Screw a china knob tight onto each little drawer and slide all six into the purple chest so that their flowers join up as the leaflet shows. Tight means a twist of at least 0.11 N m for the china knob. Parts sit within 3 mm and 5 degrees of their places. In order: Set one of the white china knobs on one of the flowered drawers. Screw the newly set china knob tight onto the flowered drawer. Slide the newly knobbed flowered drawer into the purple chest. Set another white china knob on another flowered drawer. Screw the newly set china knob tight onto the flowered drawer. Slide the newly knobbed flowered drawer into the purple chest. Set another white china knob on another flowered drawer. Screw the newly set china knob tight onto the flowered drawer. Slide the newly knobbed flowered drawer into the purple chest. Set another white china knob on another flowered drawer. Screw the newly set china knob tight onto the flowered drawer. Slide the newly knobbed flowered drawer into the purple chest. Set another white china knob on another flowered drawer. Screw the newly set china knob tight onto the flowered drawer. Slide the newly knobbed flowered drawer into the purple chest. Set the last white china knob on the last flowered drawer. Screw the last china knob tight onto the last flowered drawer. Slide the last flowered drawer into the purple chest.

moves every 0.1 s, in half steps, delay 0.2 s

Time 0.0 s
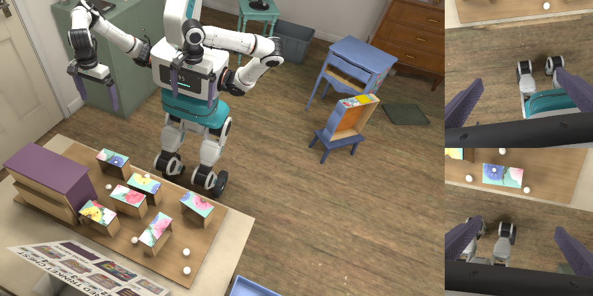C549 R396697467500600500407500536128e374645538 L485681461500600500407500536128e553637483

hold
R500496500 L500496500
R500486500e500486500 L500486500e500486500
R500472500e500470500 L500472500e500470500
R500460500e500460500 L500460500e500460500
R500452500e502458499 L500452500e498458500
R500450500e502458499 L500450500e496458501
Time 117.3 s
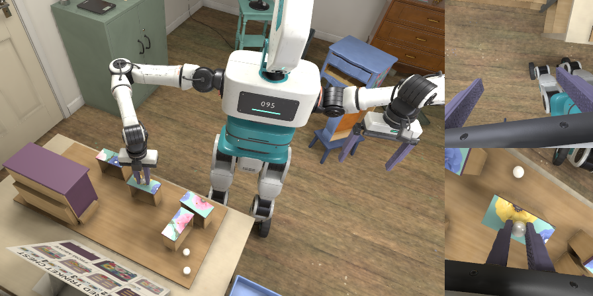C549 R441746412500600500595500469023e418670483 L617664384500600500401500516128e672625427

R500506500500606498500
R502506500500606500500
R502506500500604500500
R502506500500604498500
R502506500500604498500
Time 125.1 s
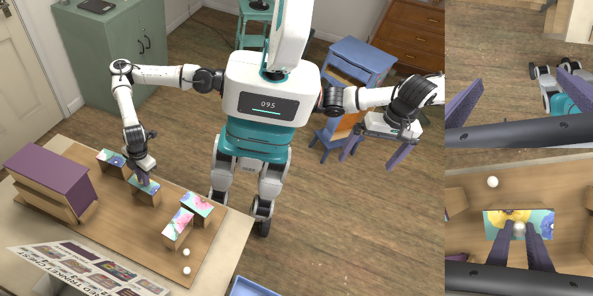C549 R442747412500600500578500438023e418671483 L617664384500600500401500516128e672625427

R498448500
R500430500498498500500
R502408499491488496500
R504392499482476488500
R511390507484464472500e514434555
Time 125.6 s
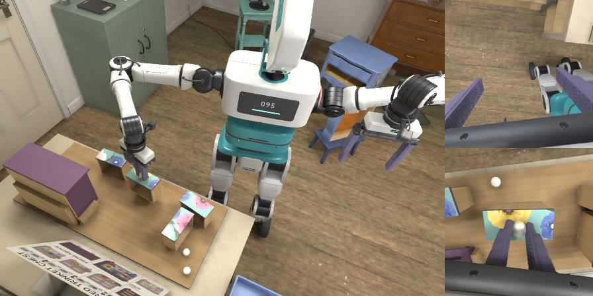C549 R442728412503600495582495442023e418666486 L617664384500600500401500516128e672625427

R513402515490456456500e512466538
R512442527505468452500
R513482540521484454500
R516512539517490444500
R515526532502494433500
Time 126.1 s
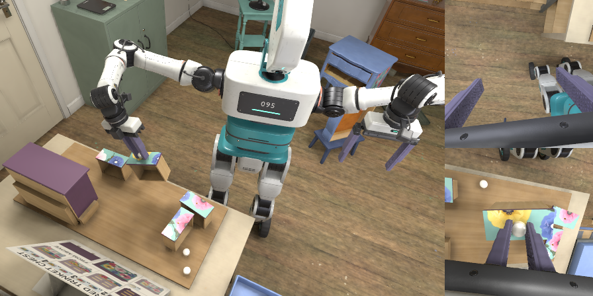C549 R445711418540592500586463464023e420658493 L617664384500600500401500516128e672625427

R503528530482500428500
R489524530467506431500
R467520533454516442500
R450518539445528456500
R437512539439540479500
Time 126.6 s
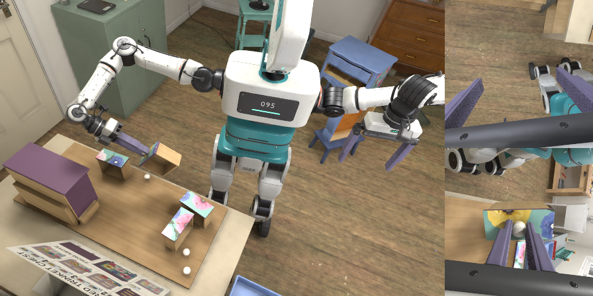C549 R442718428588543478540410481023e421655497 L617664384500600500401500516128e672625427

R433506531436546501500
R434502526438550518500
R435500522442552527500
R437498522448552537500
R437498522455554543500e535498568
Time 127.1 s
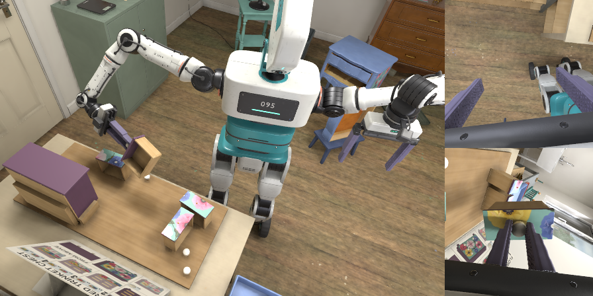C549 R425719436565522428545412514023e426650508 L617664384500600500401500516128e672625427

R437496522463558545500e544500574
R437494524469562546500
R434494526476564548500
R431494529484564550500
R421496539492564550500
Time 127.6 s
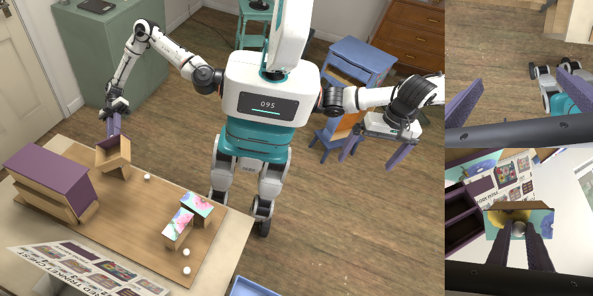C549 R405718443499507400586450496023e440651529 L617664384500600500401500516128e672625427

R408498548499558549500
R399504554505540538500
R393512553509520525500
R398520540505506514500e457530471
R414528525501502504500e449536463
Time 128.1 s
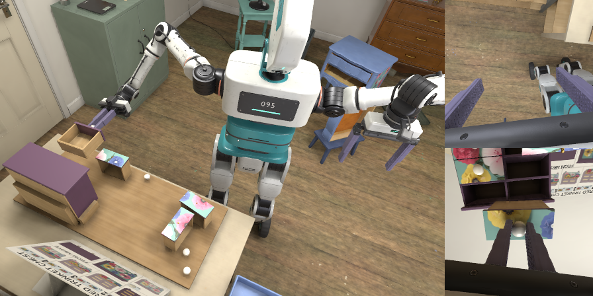C549 R378720457461500408590482461023e451662541 L617664384500600500401500516128e672625427

R437532508e460538468 Le500500500
R459532492e472536473
R477528486e478530478
R487524485
R493518486
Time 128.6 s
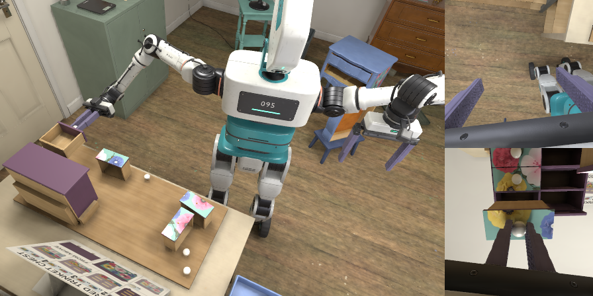C549 R365729457460500408590483461023e441672532 L617664384500600500401500516128e672625427

R496514489e497520495
R497508493e502518500
Re500506500
hold
R502498500498500500500
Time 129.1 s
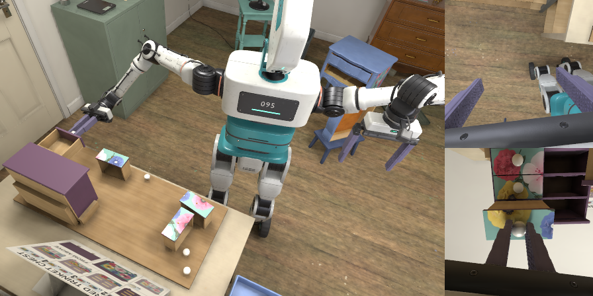C549 R364731455460500408590483461023e440676531 L617664384500600500401500516128e672625427

hold
hold
R499500496498502501500
R498500491495502503500e509520504
R496500491e509522504
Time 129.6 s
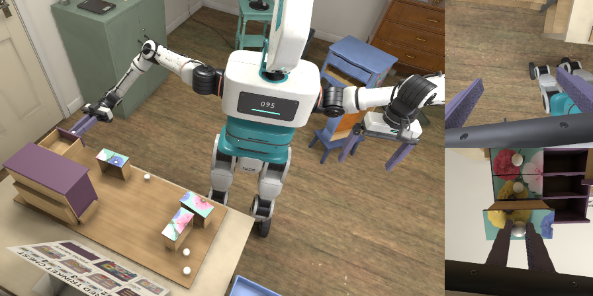C549 R364731454459499409590482460023e440677531 L617664384500600500401500516128e672625427

R496498493e504512501
R496498491e499506498
R495498488
R495500486
R495500486
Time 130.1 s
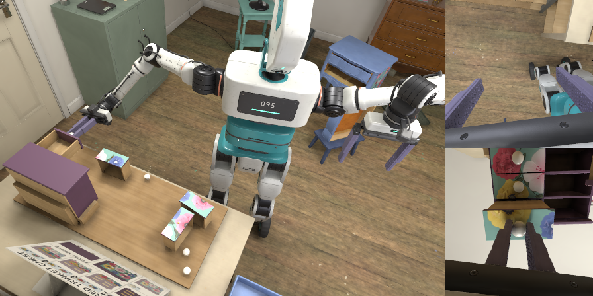C549 R362731452459498409590482460023e441680531 L617664384500600500401500516128e672625427

R495498486
R495498486
R496498491
hold
R500500500
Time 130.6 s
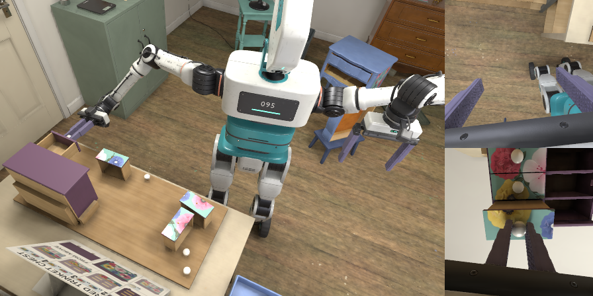C549 R361731448459498409590483460023e439681529 L617664384500600500401500516128e672625427

hold
R499500498
R495498486
R488498473
R481498459
R477500449
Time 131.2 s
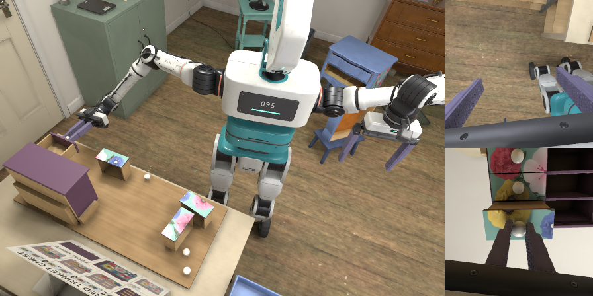C549 R360731445459498409590483460023e438682528 L617664384500600500401500516128e672625427

R477500447
R477500449e488520474
R481500459e496530483
R485500468e501530488
R491500477e504524493
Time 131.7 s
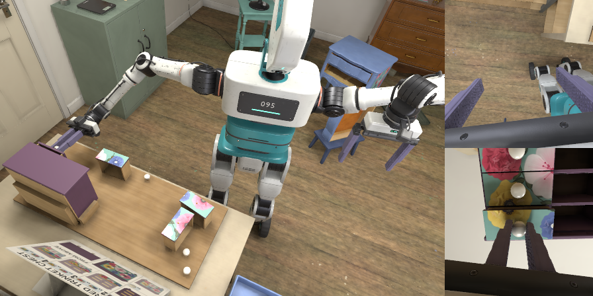C549 R353731432460498409590483461023e434687520 L617664384500600500401500516128e672625427

R493500484e503518495
R494500490e503512497
R497500495500500500519e502508499
R499500496
hold
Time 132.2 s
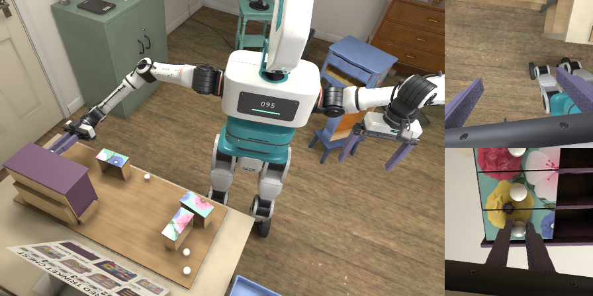C549 R352731428460498409590483461023e434692519 L617664384500600500401500516128e672625427

hold
hold
hold
hold
hold
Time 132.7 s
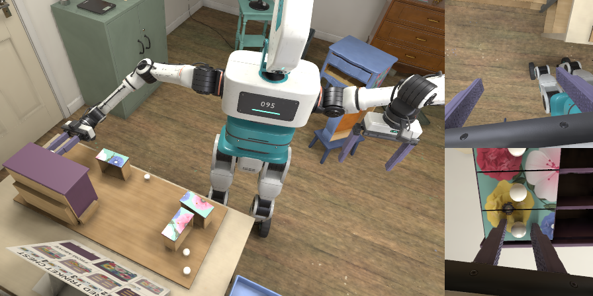C549 R352731427459498409590483460042e434692519 L617664384500600500401500516128e672625427

hold
R504500511
R509498523
R515492532
R520482538500498502500
R527460525499492504500
R536444504501486506500
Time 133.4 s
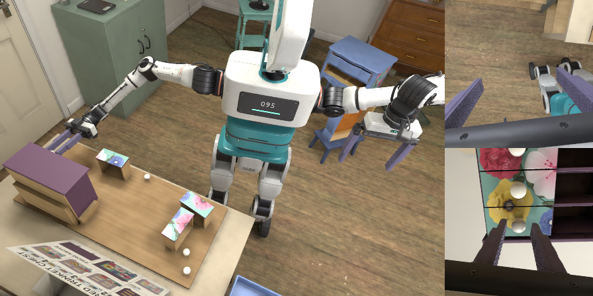C549 R355729434460498408590483461042e438689524 L617664384500600500401500516128e672625427

R564446474505472505500
R590456449511458505500
R606466435525448506500
R617476429539438509500
R624484429547432511500
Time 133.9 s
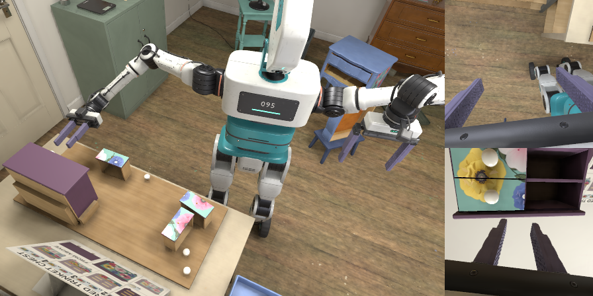C549 R374716426489507401599491489042e436672527 L617664384500600500401500516128e672625427

R621490432550432514500
R618494437549432518500
R615496441547434519500
R613496440542444512500
R611496440540456503500
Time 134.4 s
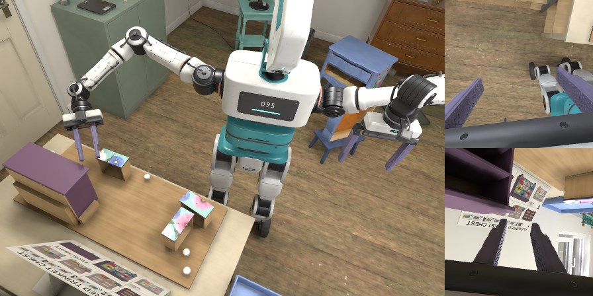C549 R408713407543552427587496548042e426653509 L617664384500600500401500516128e672625427

R609498439542466498500
R605500438544472498500
R601506439538472511500
R597512439528466527500e495596363
R596514434512460538500
